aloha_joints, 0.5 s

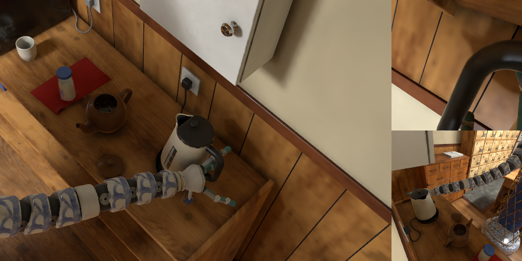R joints 0 14 14 9 -35 -1 -26, 995 -581 113, 88 -43 -20, 46 88 14, 142, tips 0 -101 134, 57 50 149, -58 56 148. Torso joints 680. Camera 328 -906 1459, 44 31 -84, 69 -71 10
[-0.002, 0.241, 0.244, 0.156, -0.608, -0.025, -0.451, 1.00, 0.000, -0.101, 0.134, 0.057, 0.050, 0.149, -0.058, 0.056, 0.148, 0.680]

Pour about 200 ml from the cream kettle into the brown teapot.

[-0.090, 0.255, 0.292, 0.123, -0.556, -0.008, -0.429, 1.00, 0.000, -0.109, 0.126, 0.114, 0.059, 0.105, -0.114, 0.058, 0.105, 0.681]
